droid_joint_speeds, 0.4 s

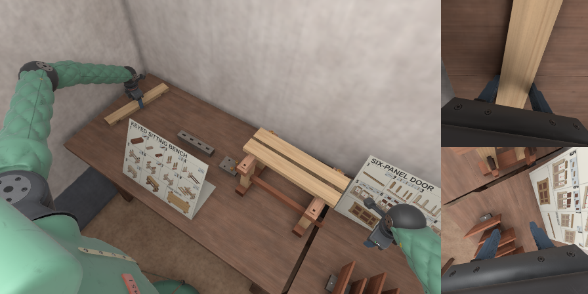R joints 97 60 -115 106 -97 65 137, 763 -387 283, 14 0 -99, 99 1 14, 63. L joints 71 67 -116 56 112 -50 -20, 658 883 15, 0 0 -100, -3 -100 0, 58. Torso joints 879. Base. Camera 234 -222 1193, 38 40 -83, 71 -70 -1

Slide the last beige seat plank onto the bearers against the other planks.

[0.00, 0.00, 0.00, 0.00, 0.00, 0.00, 0.00, 0.43, 0.16, 0.11, -0.03, 0.19, -0.14, -0.07, 0.11, 0.57, -0.001, 0.000, 0.000, 0.000]
